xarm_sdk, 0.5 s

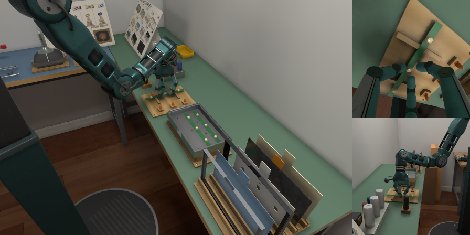R 507 68 25, -5 -13 -99, -34 -93 14, 25, tips 0 -21 153, 18 10 152, -18 10 153. Base. Camera -116 -620 643, 54 54 -64, 70 -71 -1
arm.set_servo_cartesian([506.6, 67.8, 24.5, 172.0, 0.0, -20.3])
arm.set_gripper_position(144)
arm.move_thumb(0.0, -21.1, 152.6)
arm.move_index(18.1, 10.4, 152.4)
arm.move_middle(-17.7, 10.2, 152.7)
base.move(0.0, 0.0, 0.0)

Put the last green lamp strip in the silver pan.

arm.set_servo_cartesian([506.5, 67.9, 20.9, 172.5, 0.0, -19.8])
arm.set_gripper_position(5)
arm.move_thumb(0.0, -18.0, 151.8)
arm.move_index(10.8, 6.1, 152.6)
arm.move_middle(-8.4, 5.3, 152.2)
